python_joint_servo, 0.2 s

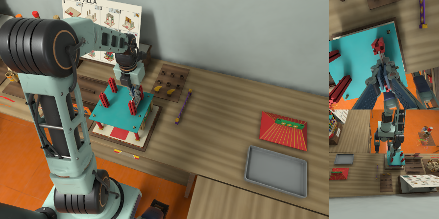R joints -16 20 -10 115 5 45 4, 451 58 992, -1 0 -100, -1 -100 0, 2. Torso joints 396. Base. Camera -15 -245 1745, 50 19 -85, 31 -95 -3
arm.servo_j([-0.281, 0.356, -0.168, 2.010, 0.079, 0.787, 0.073])
arm.gripper.move(0.002)
torso.move(0.396)
base.move(0.000, 0.000, 0.000)

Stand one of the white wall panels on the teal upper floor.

arm.servo_j([-0.281, 0.356, -0.168, 2.011, 0.080, 0.786, 0.072])
arm.gripper.move(0.022)
